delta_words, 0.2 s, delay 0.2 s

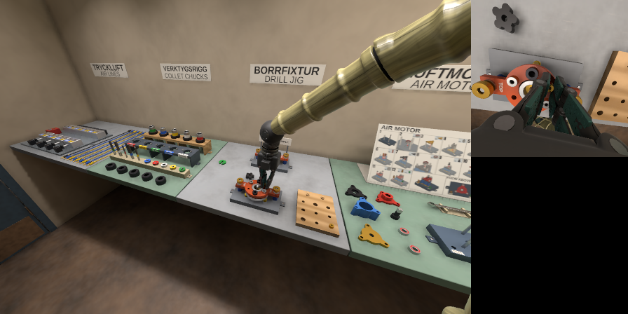R 133 451 544, 1 100 -1, 88 -1 -47, 10. Base. Head -2 31. Camera 536, 0 51 86, 100 0 0

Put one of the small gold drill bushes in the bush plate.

R down 17 tipaway 0 close 10 B500500500 E501500
